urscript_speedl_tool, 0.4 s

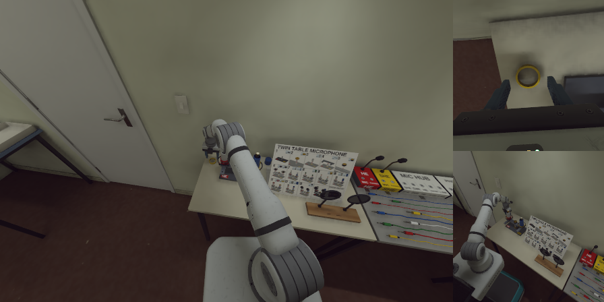R -97 800 709, 0 100 1, 99 0 -16, 65. Base. Camera 849, 0 72 69, 100 0 0

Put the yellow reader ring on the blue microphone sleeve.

speedl(in_tool([-0.001, -0.002, 0.021, 0.00, 0.00, 0.00]), a=5)
rq_move(105)
set_base([0.000, 0.000, 0.000])
